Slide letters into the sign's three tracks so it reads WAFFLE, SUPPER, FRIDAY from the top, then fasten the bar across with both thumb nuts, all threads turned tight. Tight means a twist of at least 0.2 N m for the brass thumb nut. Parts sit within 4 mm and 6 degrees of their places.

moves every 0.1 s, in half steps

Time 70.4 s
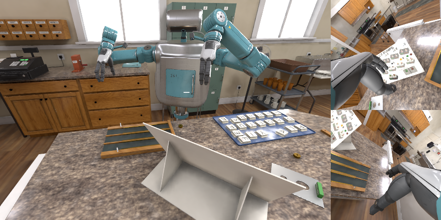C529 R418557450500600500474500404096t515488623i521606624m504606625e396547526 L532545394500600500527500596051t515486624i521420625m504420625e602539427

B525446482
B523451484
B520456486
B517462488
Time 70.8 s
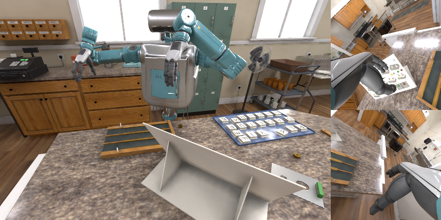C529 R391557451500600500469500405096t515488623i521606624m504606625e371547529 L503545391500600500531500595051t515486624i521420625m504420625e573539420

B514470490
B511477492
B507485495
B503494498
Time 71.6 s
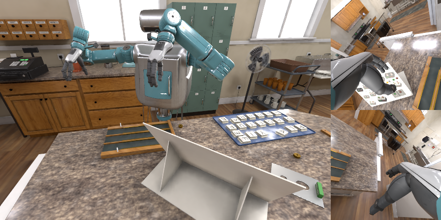C529 R381557453500600500467500406096t515488623i521606624m504606625e360547531 L491545390500600500533500594051t515486624i521420625m504420625e558539417

hold
hold
hold
L502502498
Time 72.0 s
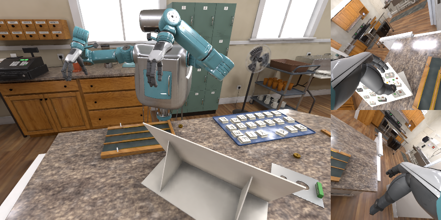C529 R380557453500600500467500406096t515488623i521606624m504606625e360547531 L490545390500600500533500594051t515486624i521420625m504420625e558539417

L511504498502502498500
L525510494507502495500
L540516488511504494500
L555522487515506492500
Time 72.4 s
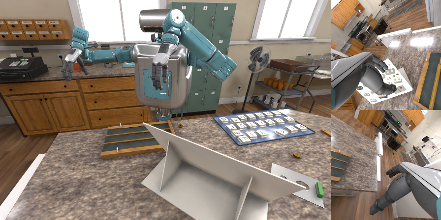C529 R380557453500600500467500406096t515488623i521606624m504606625e360547531 L495547388503600505535495594051t515486624i521420625m504420625e561540417

L569524487520508491500e547506510
L583526487522510491500e558504516
L597528492526512492500e565508521
L610528498527516494500e569508525
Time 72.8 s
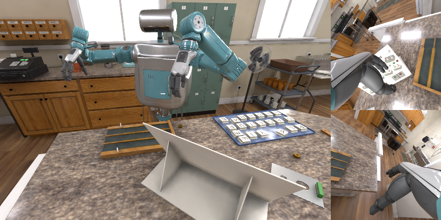C529 R380557453500600500467500406096t515488623i521606624m504606625e360547531 L516553386511597523542475587051t515486624i521420625m504420625e573542420

L619528501529518499500e576510533
L626522509530520505500e580506542
L633518520529522509500e585504552
L639510529526522516500e585498561
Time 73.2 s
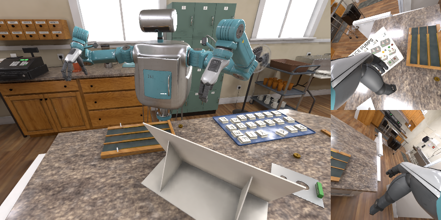C529 R380557453500600500467500406096t515488623i521606624m504606625e360547531 L544558390511591541556460573051t515486624i521420625m504420625e591543429

L642502537521522522500e582500568
L641492545514522527500e578496578
L639486553505524529500e574486583
L640484563499524530500e568480592
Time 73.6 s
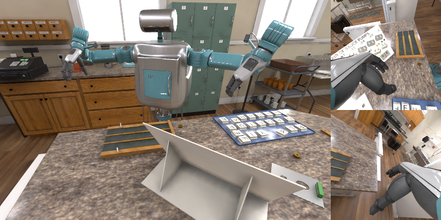C529 R380557453500600500467500406096t515488623i521606624m504606625e360547531 L574556400500588547575469558051t515486624i521420625m504420625e609542446

L638488571493526527500
L633496577488526524500
L625506579487526520500
L616514582486526514500
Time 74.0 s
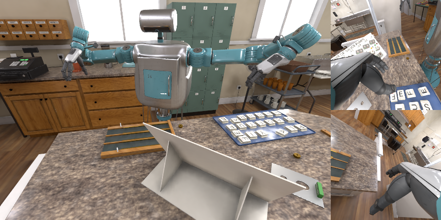C529 R380557453500600500467500406096t515488623i521606624m504606625e360547531 L602556416492592539589488545051t515486624i521420625m504420625e620536468

L606518582485524508500
L596516585485522506500e510466577
L587512587483520503500e504462572
L581508588483518503500e497458568
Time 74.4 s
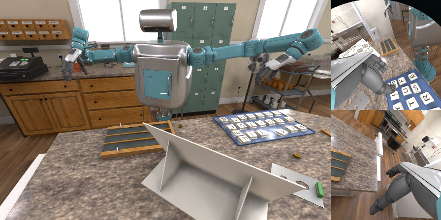C529 R380557453500600500467500406096t515488623i521606624m504606625e360547531 L621559432493595530594496533051t515486624i521420625m504420625e623528485

L573502585484518501500e492460560
L564494581482516499500e489460555
L554490578482514499500e486460550
L545486574482512497500e484462546
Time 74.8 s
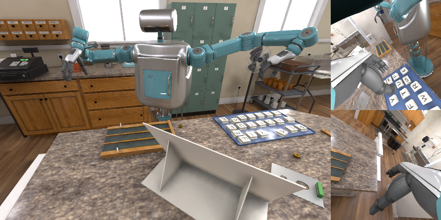C529 R380557453500600500467500406096t515488623i521606624m504606625e360547531 L636558451495599516598501521051t515486624i521420625m504420625e621519497

L538484567482510497500e483466540
L531482558485508495500e482468534
L524482551487508496500e483472528
L519484542488506496500e486478522
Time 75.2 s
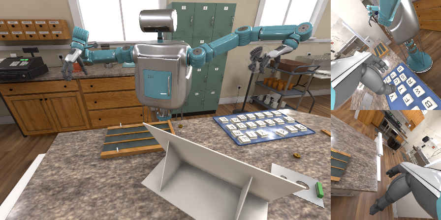C529 R380557453500600500467500406096t515488623i521606624m504606625e360547531 L643554463498600504599501515051t515486624i521420625m504420625e617513505

L515486533490504496500e489482516
L511490522494504497500e492486511
L504494513e495492505
L501498504
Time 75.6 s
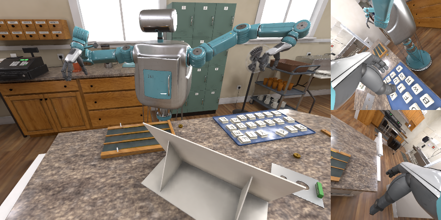C529 R380557453500600500467500406096t515488623i521606624m504606625e360547531 L645552467500600500599500513051t515486624i521420625m504420625e615510508

L500500500500500500500
hold
hold
hold
L500500500 B497501493
